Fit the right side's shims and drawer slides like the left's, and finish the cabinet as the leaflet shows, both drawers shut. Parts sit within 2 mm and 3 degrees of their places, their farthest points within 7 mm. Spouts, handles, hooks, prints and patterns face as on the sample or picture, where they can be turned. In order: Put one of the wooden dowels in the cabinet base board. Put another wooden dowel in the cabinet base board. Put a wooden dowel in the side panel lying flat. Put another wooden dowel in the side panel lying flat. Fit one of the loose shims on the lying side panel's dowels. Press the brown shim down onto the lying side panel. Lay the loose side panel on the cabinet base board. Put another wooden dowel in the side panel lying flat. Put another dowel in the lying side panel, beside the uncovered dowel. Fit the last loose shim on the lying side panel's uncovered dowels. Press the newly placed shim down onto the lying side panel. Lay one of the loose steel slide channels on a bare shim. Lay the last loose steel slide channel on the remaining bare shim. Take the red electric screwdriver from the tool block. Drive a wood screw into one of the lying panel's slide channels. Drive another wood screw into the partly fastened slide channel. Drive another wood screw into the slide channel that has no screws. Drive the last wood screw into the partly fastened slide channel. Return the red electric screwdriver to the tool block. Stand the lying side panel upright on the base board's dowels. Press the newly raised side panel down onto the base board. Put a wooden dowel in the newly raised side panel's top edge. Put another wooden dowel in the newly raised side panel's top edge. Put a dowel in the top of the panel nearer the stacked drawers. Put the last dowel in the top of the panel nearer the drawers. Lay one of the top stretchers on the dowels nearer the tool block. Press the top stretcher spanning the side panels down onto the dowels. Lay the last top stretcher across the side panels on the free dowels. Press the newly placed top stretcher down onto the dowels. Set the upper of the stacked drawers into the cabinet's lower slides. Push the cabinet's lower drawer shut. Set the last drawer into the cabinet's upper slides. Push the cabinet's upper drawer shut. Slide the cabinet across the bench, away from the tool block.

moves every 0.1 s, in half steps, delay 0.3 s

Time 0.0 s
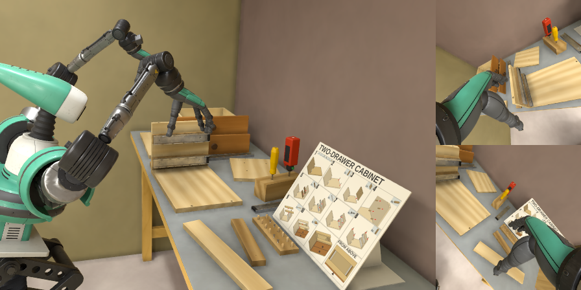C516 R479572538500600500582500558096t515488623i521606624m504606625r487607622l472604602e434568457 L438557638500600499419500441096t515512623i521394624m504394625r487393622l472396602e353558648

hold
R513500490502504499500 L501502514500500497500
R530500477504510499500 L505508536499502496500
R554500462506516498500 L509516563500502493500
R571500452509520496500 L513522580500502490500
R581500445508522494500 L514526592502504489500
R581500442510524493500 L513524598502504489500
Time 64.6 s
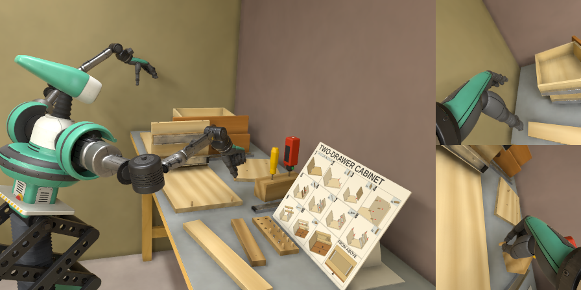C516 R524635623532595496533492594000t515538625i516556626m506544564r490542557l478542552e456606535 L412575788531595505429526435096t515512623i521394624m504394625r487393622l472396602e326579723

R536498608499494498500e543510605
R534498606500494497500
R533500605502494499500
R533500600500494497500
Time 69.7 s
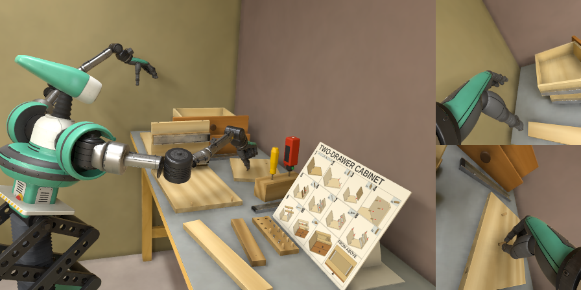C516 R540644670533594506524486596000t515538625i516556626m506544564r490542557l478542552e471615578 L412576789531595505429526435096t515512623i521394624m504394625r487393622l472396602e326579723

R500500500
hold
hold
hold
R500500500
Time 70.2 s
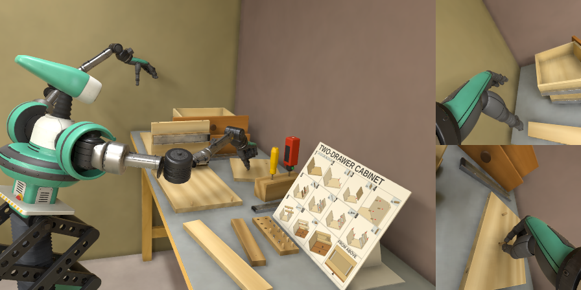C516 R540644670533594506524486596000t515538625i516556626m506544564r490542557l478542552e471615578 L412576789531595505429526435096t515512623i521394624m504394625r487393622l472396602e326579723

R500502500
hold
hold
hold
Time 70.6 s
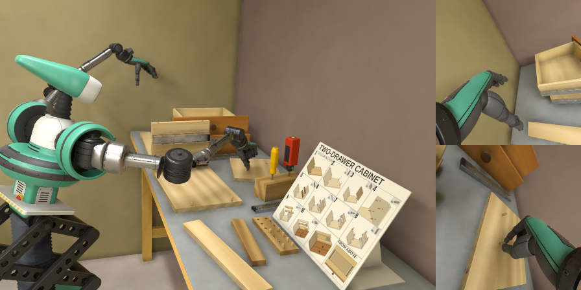C516 R540644670533594506524486596000t515537625i516555626m506544564r490542557l478542552e471615578 L412575789531595505429526435096t515512623i521394624m504394625r487393622l472396602e326579723

hold
R502502499
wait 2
R500496500
R500490500
R500486500t501508497i501492497
R500484500
Rt502504499i501497499m500500501r500500501
Rt501501500m500500502l501499501
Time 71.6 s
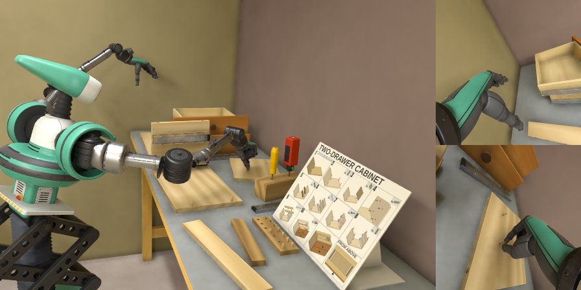C516 R541643670533594505524486596000t515538625i516554625m506544564r490542557l478542552e471615578 L412576789531595504429526435096t515512623i521394624m504394625r487393622l472396602e326579723

Ri500499500m500500502r500500502l501499502
Rt500502501i500498501m500499509r500498508l501498507
R499498498t500501500i500499500
R499490498t501507498i501493498m500500503r500499502l500500502
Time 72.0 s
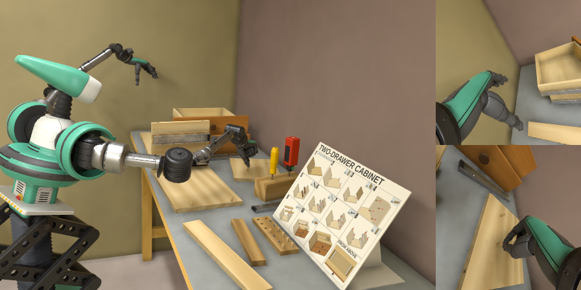C516 R540642670533594506524486596000t515541624i517552625m506544566r490542558l479541553e471614578 L412576789531595505429526435096t515512623i521394624m504394625r487393622l472396602e326579723

R502486499t501506498i501494498m500500497r500500497l500500498
R500486500t501507498i501494498
Rt501508498i501493498m500500497r500500497l500500498
Rm500500497r500501497l500500498
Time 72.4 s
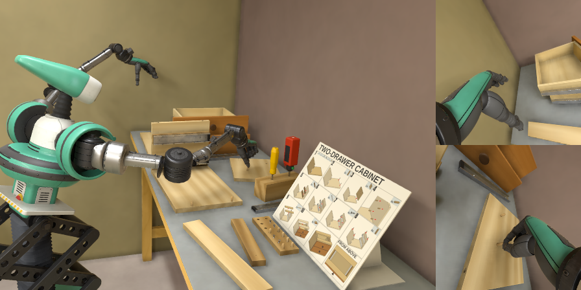C516 R541641670533594506524486596000t515541624i517552625m506544571r490540563l479540557e471614578 L412576789531595505429526435096t515512623i521394624m504394625r487393622l472396602e326579723

Rm500500497l500501498
Ri501492497m500500497r499501498l501501498
R499492498i501493498m500501498r499501498l500501498 L499492498
R499480498t501505498i501496498r499501499e495496504 L498480497e506496498
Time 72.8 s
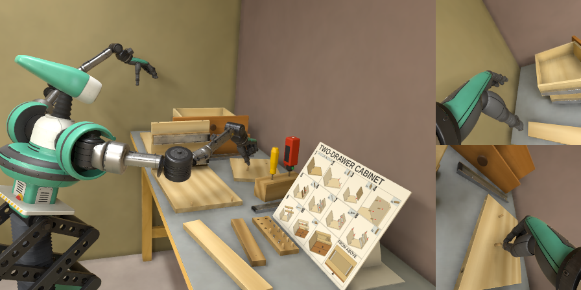C516 R540640670533594506524486596000t514542624i517552626m506543567r491541559l479540555e471614578 L412576789531595505429526435096t515512623i521394624m504394625r487393622l472396602e326579723

R499466498502500499500m500500501r500500501l500500501e490488507 L496464495502500499500e509486496
R499456498t501504499m500500502r500500502e486474511 L496454495e511472492
R498450497t501502499i500501500m500500504r500499504l501499503e485464514 L495448496502500499500e518462487
R499444498m500500505r500499504l501499503e485460516 L496442498e526452481
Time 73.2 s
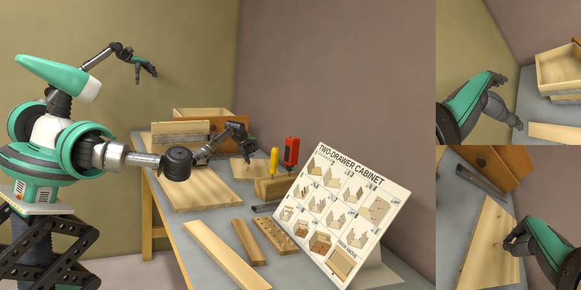C516 R540636670533594506524485596000t514540625i517550625m506544566r490542558l478541553e471612579 L412572788531595505429526435096t515512623i521394624m504394625r487393622l472396602e327577722

R499454498i500503501m500500505r500499504l501499504e485462514 L500454500e521454482
R500462500t500505499i500501500r500500503e484462512 L503460500e516454481
R500462500t500506499i500499500m500500502r500500502e484458512 L501460502e516452481
R500458500t500507498i500497499m500500499r500500499l500500499e484454512 L498454501e518446477
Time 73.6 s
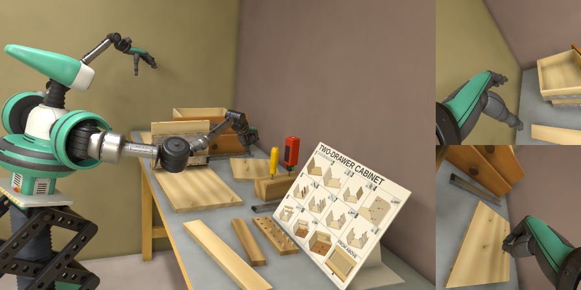C516 R540625669534594506523485596000t515539625i517550625m506544571r490540563l479539557e467605582 L411561787532595505429527435096t515512623i521394624m504394625r487393622l472396602e331568718

R499456498t501505498i500499499r500500499e484454512 L498454501e521440472
R499458498t501506498i501496499m500500498r500500498l500500498e484454512 L498454501e528432464
R500460500m500500498r500501498l500501498e484452512 L501454502e530428460
R500458500m500500498r500501498e484450515 L498444494502500499500e522422459
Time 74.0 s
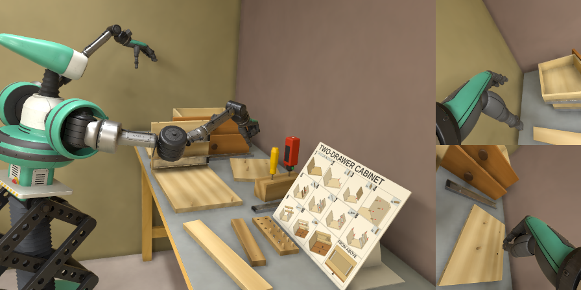C516 R540616669534594506523485596000t514541624i517552626m506544572r490540564l479539558e464595585 L411552788532595505429527435096t515512623i521394624m504394625r487393622l472396602e335557713

R498456501m500500498e484448515 L492430489503500498500e504428469
R498456501r500500499l501500499e484446515 L485418486505500496500e492434479
R498456501t501505498m500500499e483446518 L484416485505500496500e487438482
R500454500e483444518 L484416485505500496500e487436482
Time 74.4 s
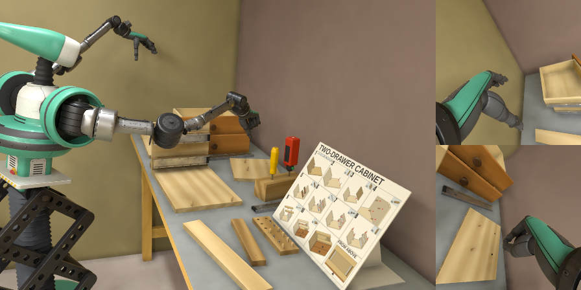C516 R540606669534594506523485596000t514541624i518552626m507544569r490541561l478540556e461585588 L410538786533594506429529436096t515512623i521394624m504394625r487393622l472396602e339541706

R500458500t501504498i500497498e483444518 L486420485503500498500e486438485
R500456500e484440519 L486418485503500498500e488438484
R500458500e483438520 L488422487503500498500e488440487
R500460500498502501500t500504499i500501500e481438522 L487428490503500498500e487444490
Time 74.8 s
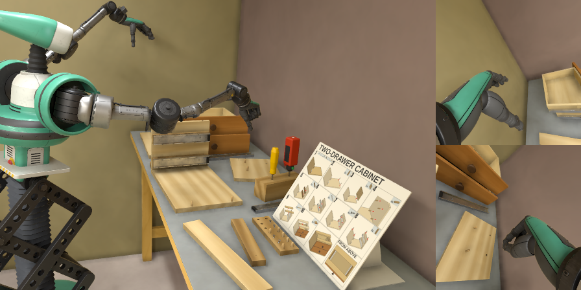C516 R540598669534594507523485596000t514541624i518551626m507544568r490541561l479540555e457573591 L407523783535593509430532437096t515512623i521394624m504394625r487393622l472396602e337528702

R500468500i500501500m500500501r500500501l500500501e482438523 L488442491e481460502
R500478503m500500502e484452519 L494458495502500499500e482474506
Rt501504499r500500502l500500501e490474513 L498478497e491486504
Ri500502500m500500502l500499501 Le497496500
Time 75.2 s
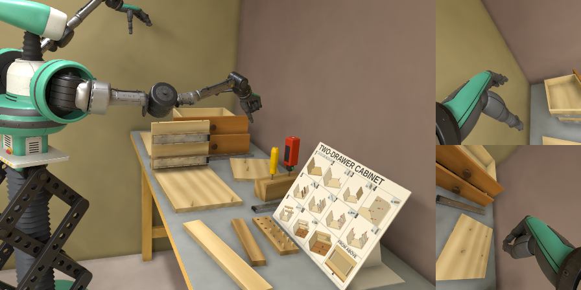C516 R540589669533594506524486596000t514539624i518550625m507544569r490541561l479540556e453560596 L405507781537592511431535437096t515512623i521394624m504394625r487393622l472396602e334517700

L502498499
Rl500500501
Rr500500501
hold
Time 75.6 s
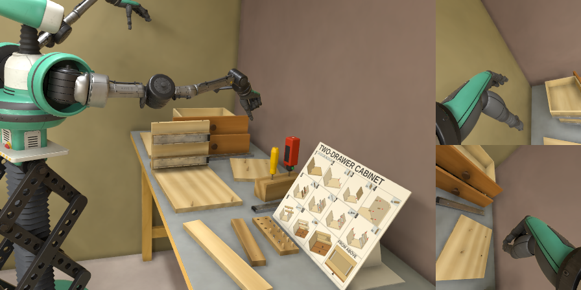C516 R540590670533594506524486596000t514539624i518550625m506544571r490541563l478539557e452557597 L405506781537592512431535437096t515512623i521394624m504394625r487393622l472396602e332515701

Rt500503498
Ri500502500
Rt500504498i500501500
Rt501505499i501500500m500500499r500500499l501500499
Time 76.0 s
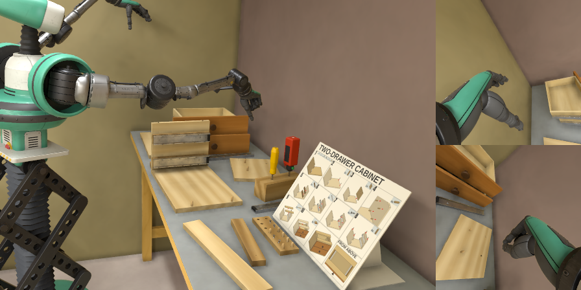C516 R540589670533594506524486596000t514539624i518550625m506544571r490541564l478540557e452557597 L405506781537592512431536437096t515512623i521394624m504394625r487393622l472396602e333515701

Rt501505499m500500498r500500498l501500498 B499497501
Rr500500498 B497492503
R500498497m500500498r500500498 B495485506
Rm500500499 B494479508
B492473509
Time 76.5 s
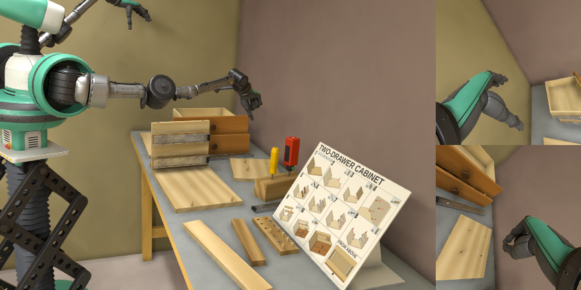C516 R540589670533594506524486596000t514539624i519549625m507544570r490541562l479540556e453557596 L405506781537592512431536437096t515512623i521394624m504394625r487393622l472396602e333515699

B490468511
B488463513
Ri499501500 B487458515
B486454517
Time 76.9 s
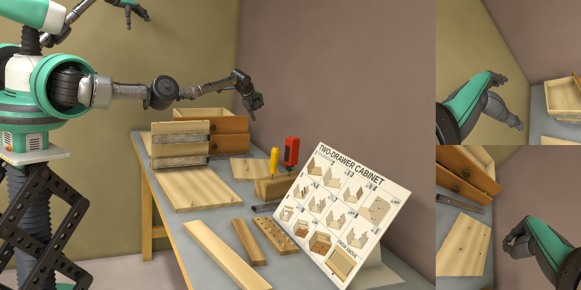C516 R544589666533594506522486597000t514539624i519550625m507544569r490541561l479540555e458557590 L405506773537592512432536436096t515512623i521394624m504394625r487393622l472396602e336515690

Ri500501500 B485451518
B484449519
B484446519
Rt500504499 B483445520
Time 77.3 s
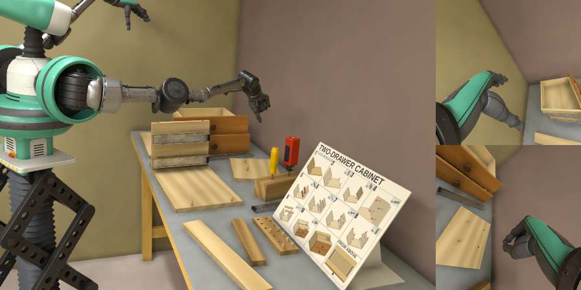C516 R549589659533594508517486597000t514539624i518550625m507544569r490541561l479540555e468557578 L406506760536592514435536433096t515512623i521394624m504394625r487393622l472396602e341515673

Rt500504498 B483444520
Ri500502500 B483444520
Ri500501500 B484445520
B484447520
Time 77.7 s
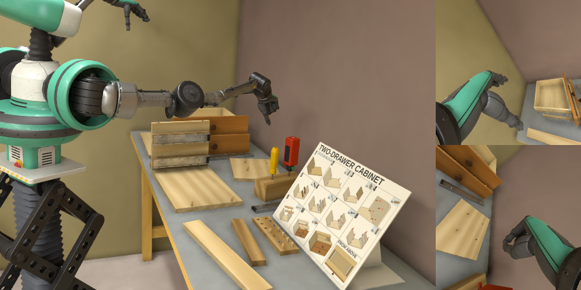C516 R558589650532594510512486598000t514539624i519550625m507544569r490541561l479540555e481557565 L409506743535592516439536429096t515512623i521394624m504394625r487393622l472396602e349515652

B484449519
B485452517
B486455516
Rl500501499 B488460514
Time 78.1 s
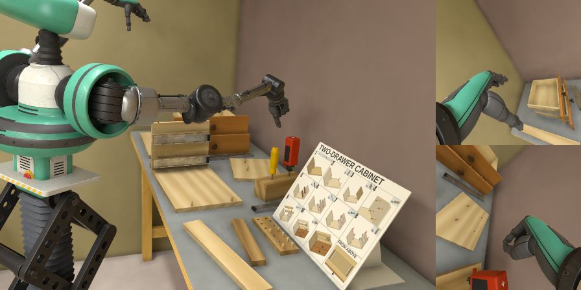C516 R567589642532594512506486599000t514539623i519549625m507544569r490541561l479540555e495557553 L413505726534592518443536426096t515512623i521394624m504394625r487393622l472396602e358515632

Ri500502500 B489464513
Ri500502500 B490470511
Ri500502500 B492475509
Ri500502500 B494481507
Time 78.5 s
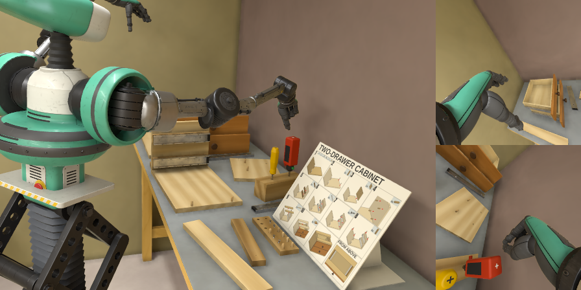C516 R574589635531594513502486599000t514539623i519549625m507544569r490541561l479540555e506557544 L417505712533592520447536423096t515512623i521394624m504394625r487393622l472396602e365515617

Ri500502500 B496487505
Ri500502500 B498493503
Rt500504499i500502500
Ri500502500
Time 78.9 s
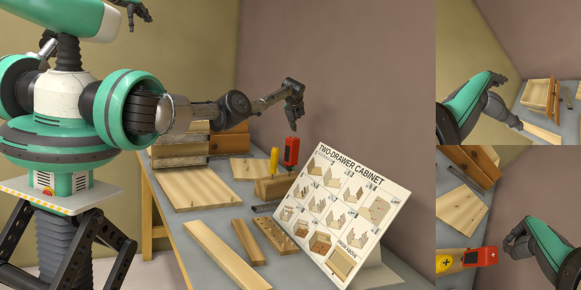C516 R578589632531594514499486599000t514539623i519549625m507544569r490541561l479541555e511557540 L419505705533592521449536422096t515512623i521394624m504394625r487393622l472396602e369515610

Ri500502500
Ri500502500
Ri500502500
Ri500502500
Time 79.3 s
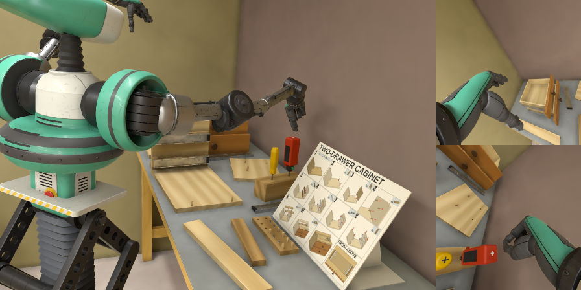C516 R578589632531594514499486599000t514539623i519549625m507544569r490541561l479541555e512557540 L419506705533592521449536422096t515512623i521394624m504394625r487393622l472396602e369515610

Ri500502500
Ri500502500
Ri500502500
Ri500502500
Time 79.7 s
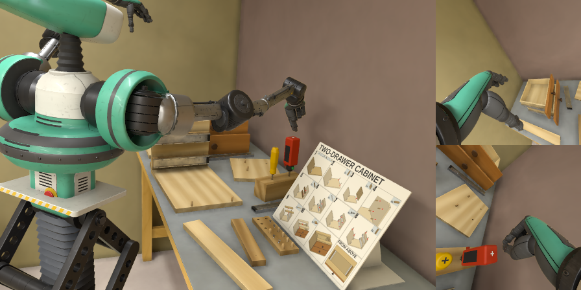C516 R578589632531594514499486599000t514539623i519549625m507544569r490541561l479541555e512557540 L419505705533592521449536422096t515512623i521394624m504394625r487393622l472396602e369515610

Ri501503500
Rt500498500i500511503m500499505
Rt500481503i500533504m499502525r500500501l500500501
Rt499459502i502544501m498523547r500500502
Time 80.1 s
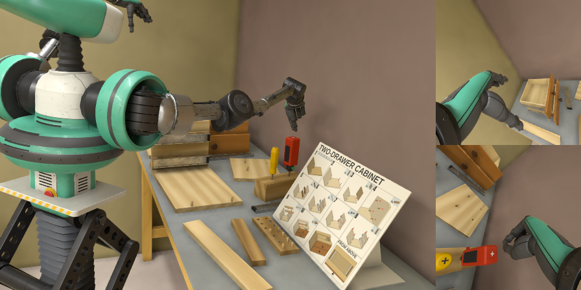C516 R578589632531594514499486599000t514539623i519550625m507544569r490541561l479541555e512557540 L419506705533592521449536422096t515512623i521394624m504394625r487393622l472396602e369515610

Rt501453498i505545495m499557547r500499504l500500502
Rt501467496i505528494m501554528r500499504
Rt501483496r500500502l500500502
Rm501515500r500500501
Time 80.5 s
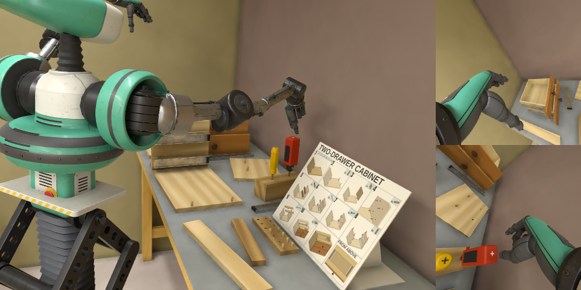C516 R578589632531594514499486599062t513503626i521592628m504567618r490541563l478540556e512557540 L419506705533592521449536422096t515512623i521394624m504394625r487393622l472396602e369515610

Rt501498500m500508500
Rm500505500l500499501
Rt500501501i500504499l501499502
R495500494500498500500t500505502i500498501m500496500
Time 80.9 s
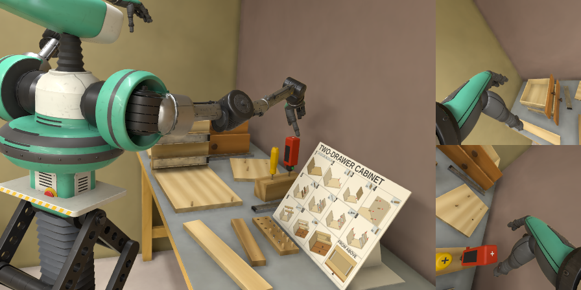C516 R578589632531594514499486599096t515486622i524603625m506605625r490540565l478540558e512557540 L419506705533592521449536422096t515512623i521394624m504394625r487393622l472396602e369515610

R485506476500490503500t500510502i500492501m500490500
R473512453498480504500t500515502i500487501m500488500
R460516433498472504500t500514501i500490500m500488500
R451518421498468507500t500510500i500492499m500488500
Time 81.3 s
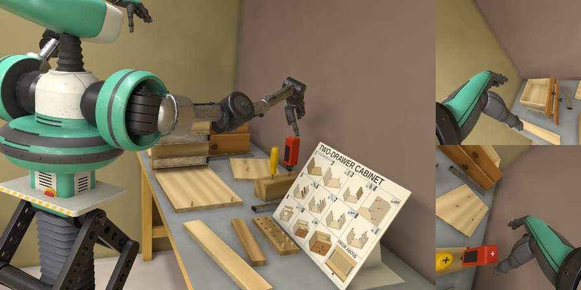C516 R577589631530594515496486599095t515491624i524600626m506601625r490540566l479539560e513561537 L419506705533592521449536422096t515512623i521394624m504394625r487393622l472396602e369515610

R446522418496464508500t500509499i500491499m500489500
R445522419495464506500t500501500i500501500m500499500
R445522419495464506500t500499500i500499500m500499500
R445522419493464508500t500504500i500496500m500497500
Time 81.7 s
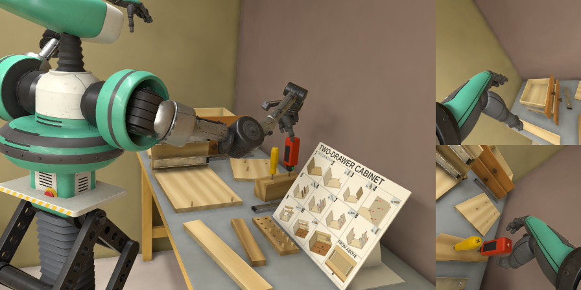C516 R567593617523595518475487596064t515507625i524586625m506586625r490540566l479539560e519575520 L419505705533592521449536422096t515512623i521394624m504394625r487393622l472396602e369515610

R445522419493462508500t500507500i500496500l500500499
R446522421495462506500t500499500i500499500m500499500l500499500e506512431
R446522421494464505500t500501500i500498500m500499500
R445522419492464506500t500507499i500496499m500496499l500500499
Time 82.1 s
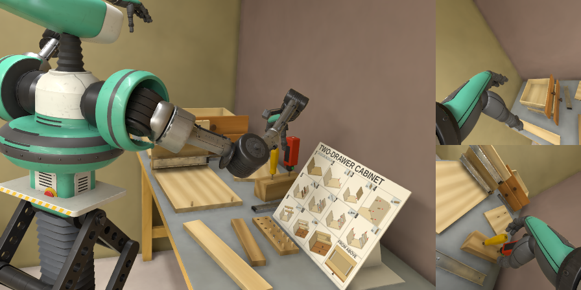C516 R554599599514597520449490585057t515511625i524583626m506582625r490540566l479539559e521581504 L419506705533592521449536422096t515512623i521394624m504394625r487393622l472396602e369515610

R445522419492464506500t500499500i500499500m500499500l500501500
R446522421492464503500t500499500
R444522422492464503500t500498500l500500501
R444522422492464503500
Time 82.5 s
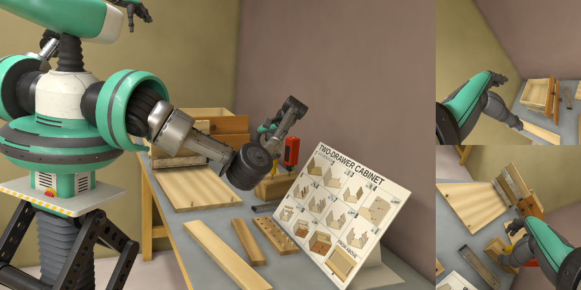C516 R543603584508598518432492573052t515514624i524581625m506580625r490540566l479539559e521582490 L419506705533592521449536422096t515512623i521394624m504394625r487393622l472396602e370515609

R446522421492464503500
R446522421492464503500
R446524421491464502500e494478445
R451526421491464502500
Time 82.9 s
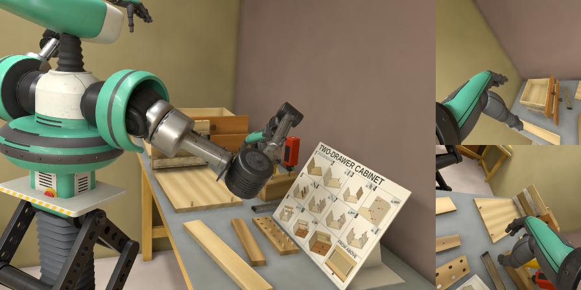C516 R532608569503599515416494554055t515512624i524582625m506581625r490540566l479539560e520581478 L419506705533592521449536422096t515512623i521394624m504394625r487393622l472396602e370515609

R461532424491464502500
R475538429493464500500
R489546431493464500500
R503554433492464499500
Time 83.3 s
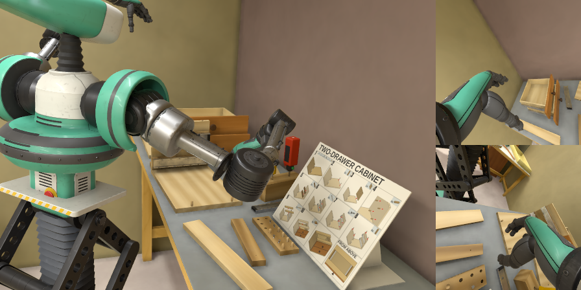C516 R522613553500599510405496531055t515512624i524582625m506582625r490540566l479539560e518577467 L419506705533592521449536422096t515512623i521394624m504394625r487393622l472396602e370515609

R516562438492464499500
R526568441493464498500
R531570442493464498500
R531568447492466496500e509484506
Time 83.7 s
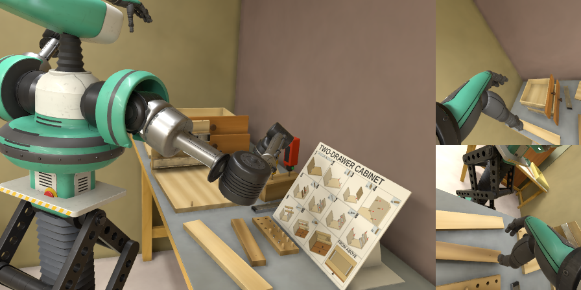C516 R521624539498600505400498506055t515512624i524582625m506582625r490540566l479539560e516578463 L419506705533592521449536422096t515512623i521394624m504394625r487393622l472396602e370515609

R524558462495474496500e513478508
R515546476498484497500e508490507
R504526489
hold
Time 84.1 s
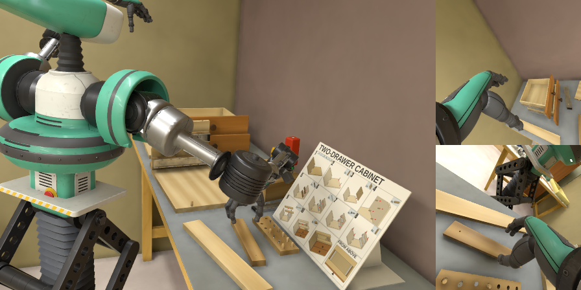C516 R528638529499600501401500483055t515512624i524582625m506582625r490540566l479539560e517575463 L419505705533592521449536422096t515512623i521394624m504394625r487393622l472396602e370515609

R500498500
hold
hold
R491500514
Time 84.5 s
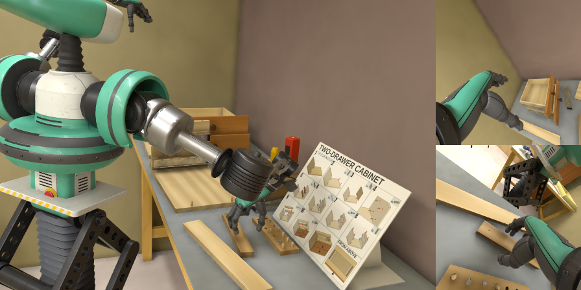C516 R528641527500600500402500480055t515512624i524582625m506582625r490540566l479539560e517575463 L419506705533592521449536422096t515512623i521394624m504394625r487393622l472396602e370515609

R480500527
R471498539
R469498543
R471498542
